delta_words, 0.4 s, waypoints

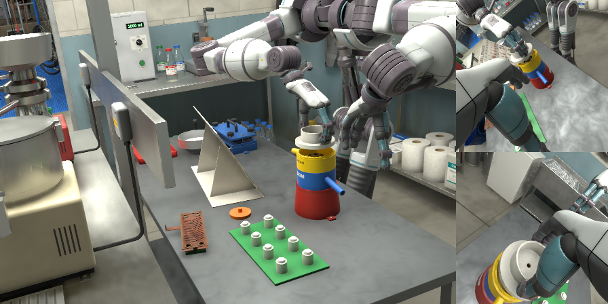R 232 451 1374, 0 100 -1, 52 0 -86, 77, tips 22 6 153, 30 104 155, 6 104 154. L 301 411 1057, -1 100 0, 24 0 -97, 119, tips 21 22 147, 30 -137 149, 5 -138 150. Base. Camera 716, -3 34 94, 100 9 0

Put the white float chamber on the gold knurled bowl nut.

R right 2 down 22 away 4 tipright 1 close 15t500518499i500488499m500495499 L right 0t500500500i500500500m500500500 B500500500
